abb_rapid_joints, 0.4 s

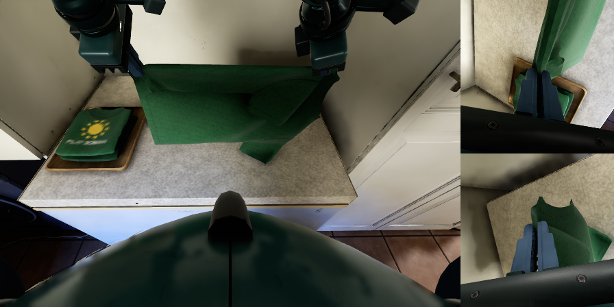R joints 133 29 -119 111 -91 89 -11, 482 -190 1172, 44 -41 -79, -87 0 -49, 4. L joints 125 49 -107 117 87 -78 -22, 481 189 1171, 49 2 -87, -87 0 -49, 4. Torso joints 451. Base. Head 0 52. Camera 104 0 1371, 62 0 -79, 0 -100 0
T_ROB_R: MoveAbsJ [132.9,29.5,-118.9,110.9,-91.3,89.3,-11.2], vmax, fine, tool0;
T_ROB_R: g_MoveTo 3.6;
T_ROB_L: MoveAbsJ [125.2,48.5,-107.0,116.6,87.3,-77.8,-22.1], vmax, fine, tool0;
T_ROB_L: g_MoveTo 3.5;
Set_torso [450.5];
Set_base [0.0,0.0,0.0];
Set_head [0.0,51.9];

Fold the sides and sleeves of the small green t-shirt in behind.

T_ROB_R: MoveAbsJ [130.9,27.8,-121.3,108.0,-93.0,86.5,-11.6], vmax, fine, tool0;
T_ROB_R: g_MoveTo 1.2;
T_ROB_L: MoveAbsJ [122.5,47.6,-108.0,114.3,84.4,-75.2,-23.1], vmax, fine, tool0;
T_ROB_L: g_MoveTo 0.0;
